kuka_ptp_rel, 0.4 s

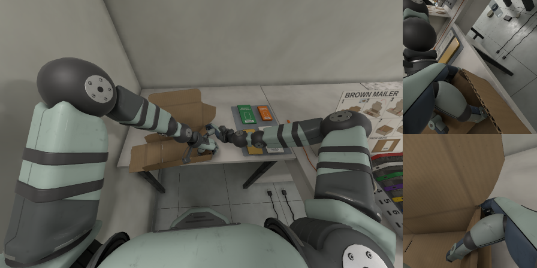R joints 100 40 40 110 -20 15 -5, 511 -31 803, -1 93 -38, 98 -7 -20, 81, tips 11 -6 103, 18 90 104, 3 90 105, -10 90 102. L joints 128 -7 24 109 -17 -2 -65, 412 -57 778, 6 1 -100, -8 100 1, 50, tips 12 -7 104, 17 -70 106, 3 -69 105, -10 -69 102. Torso joints 613. Base. Head -5 54. Camera 127 -7 1337, 58 -5 -81, -8 -100 0

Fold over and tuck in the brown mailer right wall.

R: SET_thumb({thumb_x 0.0, thumb_y -4.8, thumb_z -0.2})
L: PTP_REL {A1 -0.54, A2 -0.68, A3 0.06, A4 -0.24, A5 0.27, A6 0.88, A7 -0.23}
L: GRIP(42.2)
L: SET_index({index_x 0.0, index_y 6.0, index_z 0.0})
L: SET_middle({middle_x 0.0, middle_y 6.0, middle_z 0.1})
L: SET_ring({ring_x 0.2, ring_y 6.0, ring_z 0.0})
